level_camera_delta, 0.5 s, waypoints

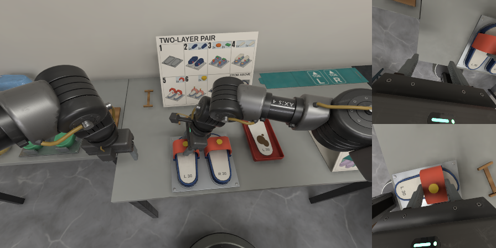R -2 563 285, -34 94 -1, -9 -2 100, 51. L -196 485 207, 0 100 0, 100 0 8, 75. Base. Camera 640, 0 83 56, 100 0 0

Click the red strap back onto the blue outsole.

R500496499500500500490 L500500499500500500500 B500500500
